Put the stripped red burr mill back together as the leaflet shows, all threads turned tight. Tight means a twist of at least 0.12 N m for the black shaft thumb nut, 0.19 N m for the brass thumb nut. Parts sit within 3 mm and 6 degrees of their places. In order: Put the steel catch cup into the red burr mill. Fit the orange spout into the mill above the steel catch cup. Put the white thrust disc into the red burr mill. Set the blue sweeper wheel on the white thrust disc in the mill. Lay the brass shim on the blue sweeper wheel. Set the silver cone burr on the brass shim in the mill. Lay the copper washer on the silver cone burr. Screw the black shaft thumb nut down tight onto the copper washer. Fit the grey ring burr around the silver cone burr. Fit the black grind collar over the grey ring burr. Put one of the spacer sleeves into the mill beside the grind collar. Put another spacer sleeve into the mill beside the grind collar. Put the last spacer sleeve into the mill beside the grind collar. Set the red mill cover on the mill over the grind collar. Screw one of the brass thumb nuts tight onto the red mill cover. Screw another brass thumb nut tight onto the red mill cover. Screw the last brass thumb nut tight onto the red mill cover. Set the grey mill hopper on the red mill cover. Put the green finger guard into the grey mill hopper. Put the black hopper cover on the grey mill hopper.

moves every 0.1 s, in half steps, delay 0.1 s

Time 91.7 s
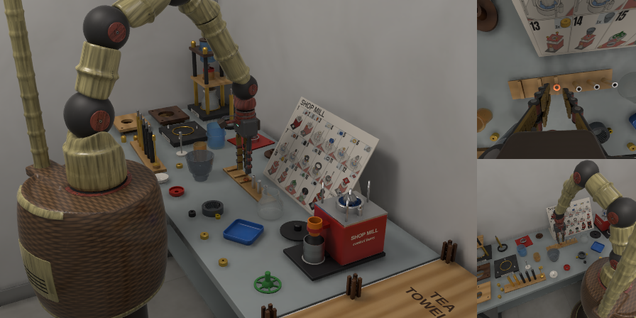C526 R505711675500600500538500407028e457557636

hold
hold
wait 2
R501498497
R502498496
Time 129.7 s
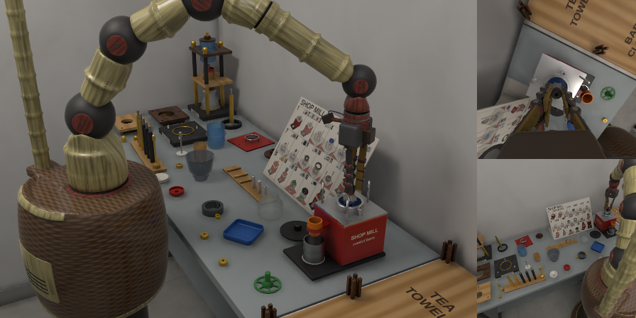C526 R572675573501600500433500426022e479555582

R492496503501614502500
R492496503501614502500
R492496503501614502500
R492496503501614502500
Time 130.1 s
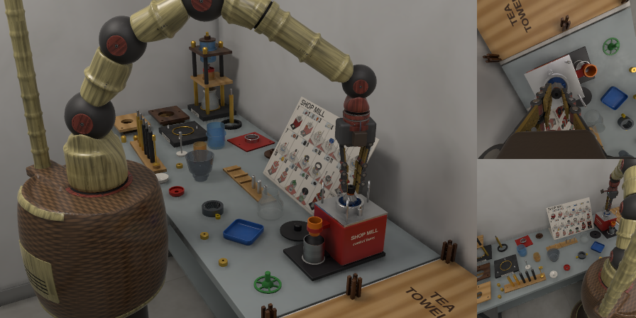C526 R572675573500600500401500489022e479555582

R493496504500614500500
R495496503500614500500
R495496503501614502510
R495496503503614501507
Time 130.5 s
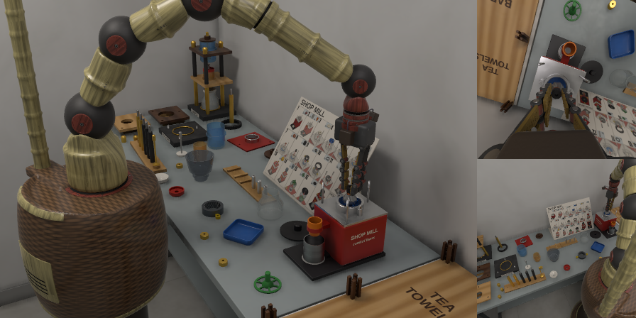C526 R572675573500600500433501574022e479555582

R497496502500598500500
R497496502500522500500
R497496502500438500500
R497496499500394500500
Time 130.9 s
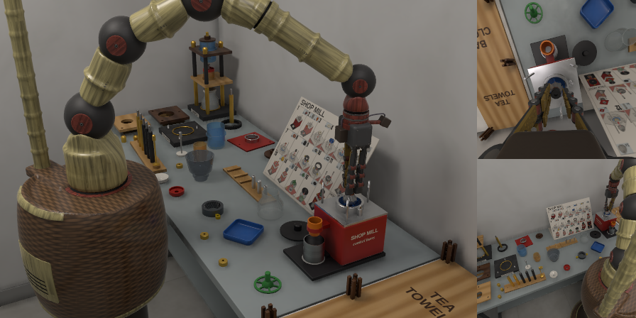C526 R572675573500600500466500594029e479556583

R496496498500386500500
R496496498500386500500
R496496501500386500500
R496496501501386502500
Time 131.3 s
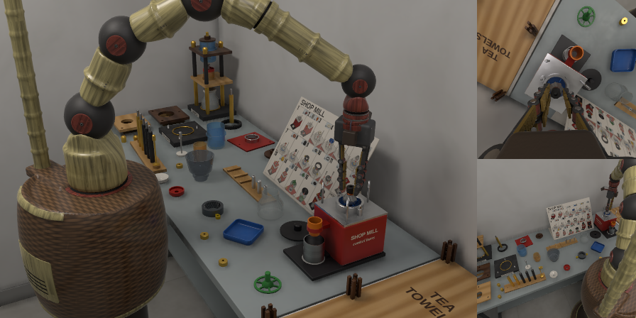C526 R572675573500600500408500538029e479556582

R497496499501386502500
R499496498500386500500
R497496499502386499500
R496496501502386499500
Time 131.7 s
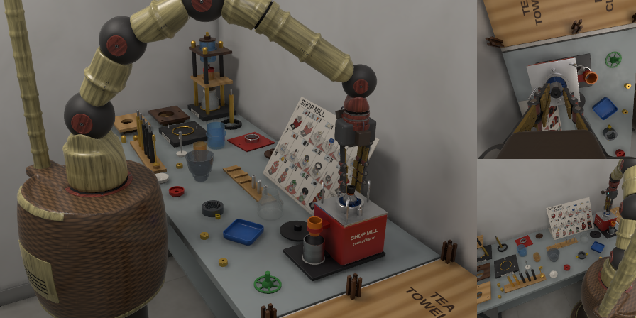C526 R572675573500600500406500467029e479556582

R497496499500386500500
R497496499500386500500
R497498499500386500500
R497498499500386500500
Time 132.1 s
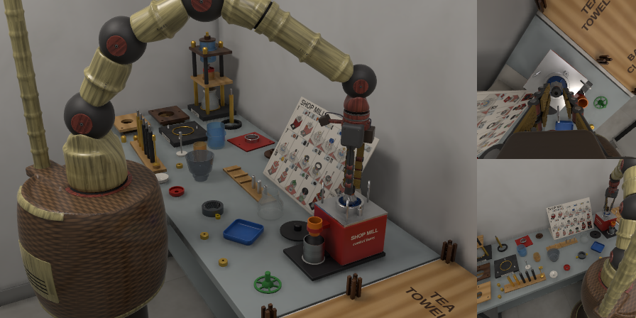C526 R572675573500600500471500404029e479556582

R496496501499386498500
R498494501500386500500
R497494499500386500500
R497496499500386500500
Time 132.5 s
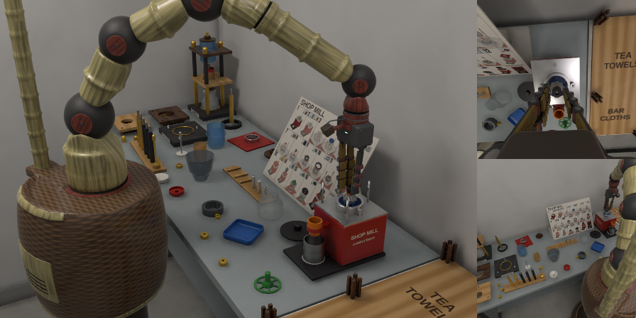C526 R572675573500600499552500414029e479556582

R496498501500386500500
R497496502500386500500
R498496501502386499500
R497496499502386499500
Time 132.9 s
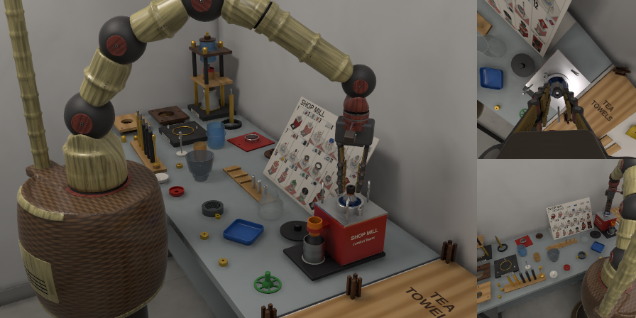C526 R572675573500600500598500481029e479556583

R496496498500388500500
R496496501500388500500
R497496502500386500489
R498496501500386500500
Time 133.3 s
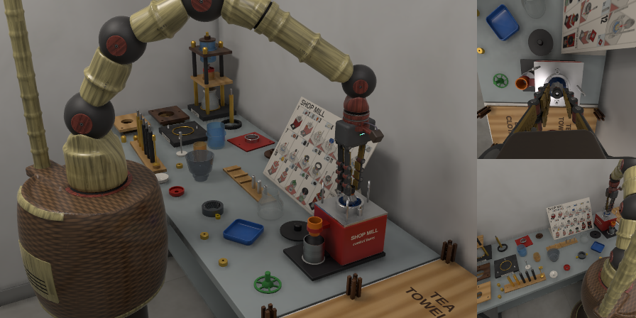C526 R572675573500600500581500559029e479556582

R497496499502394499500
R497496499502432499500
R494496499499474498500
hold
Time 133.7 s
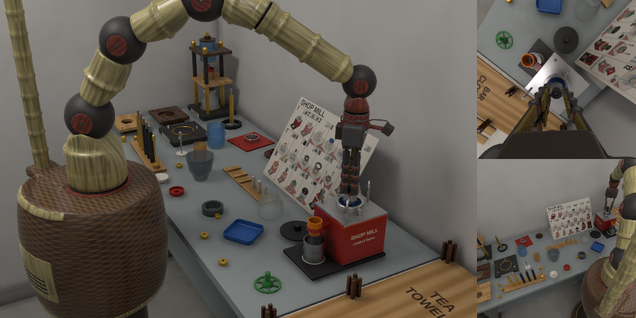C526 R572675573500600500532500595025e479556582

R496496501500500500500
hold
R496496501500500500494
hold
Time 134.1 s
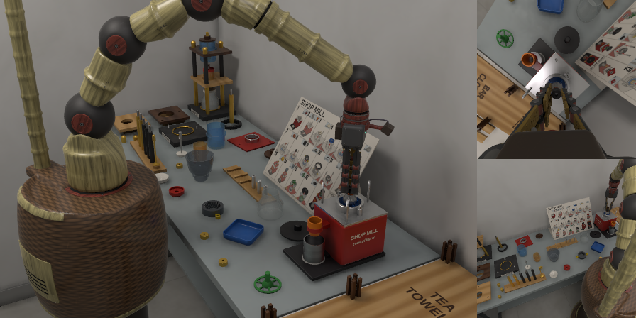C526 R572675573500600500531500595022e479556582

hold
R497496499500546500500
R497496499500594500500
R497496499500614500500
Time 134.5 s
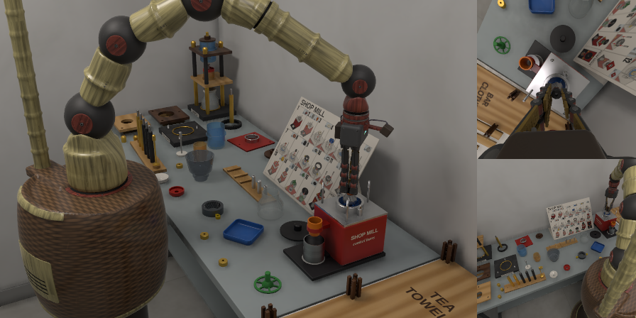C526 R572675573500600500542500591022e479556582

R497496499500614500500
R496496498500614500500
R494496499500614500500
R494496499500614500500
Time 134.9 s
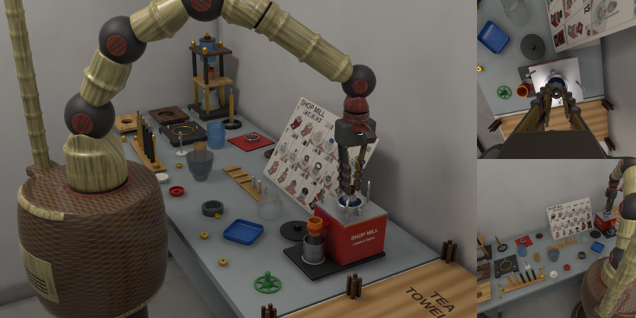C526 R572675573501600500598500520022e479556583

R494496499500614500500
R494496499500614500500
R493496497500608500500
R492496498500584500500
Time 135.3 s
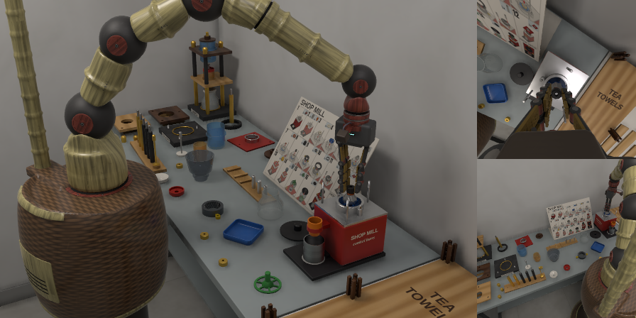C526 R572675573501600500581499441022e479556583

R492496498501556502500
R493496500501540502500
R493496500501538502500
R493496500498538501500
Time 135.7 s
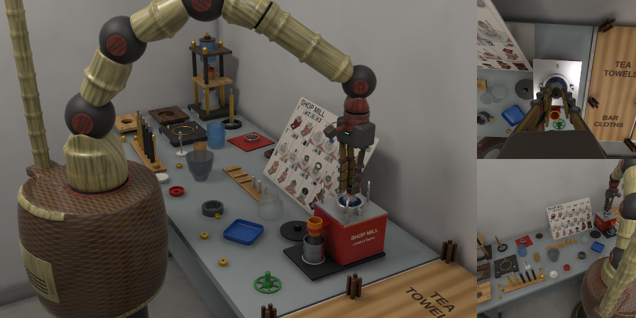C526 R572675573501600500553500415022e479556582

R493496500498542501500
R493496500501568502500
R493496500501596502500
R493496500501610502500
